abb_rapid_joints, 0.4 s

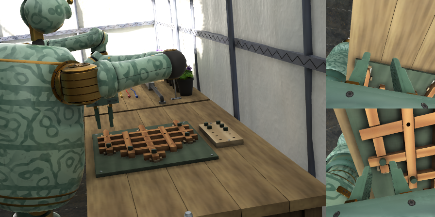R joints 103 9 -90 123 -125 109 20, 320 14 97, 1 1 -100, 86 -52 0, 31. L joints 111 55 -90 99 136 -119 -37, 522 301 159, 1 1 -100, 85 -53 0, 37. Torso joints 236. Base. Camera -589 -1393 515, 63 75 -23, 75 -66 -10
T_ROB_R: MoveAbsJ [102.8,8.8,-89.7,122.8,-125.3,109.4,19.9], vmax, fine, tool0;
T_ROB_R: g_MoveTo 31.5;
T_ROB_L: MoveAbsJ [111.1,55.3,-90.0,99.4,135.8,-118.5,-37.4], vmax, fine, tool0;
T_ROB_L: g_MoveTo 36.8;
Set_torso [236.3];
Set_base [0.0,0.0,0.0];

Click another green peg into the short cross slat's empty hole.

Set_base [30.3,53.6,2.4];
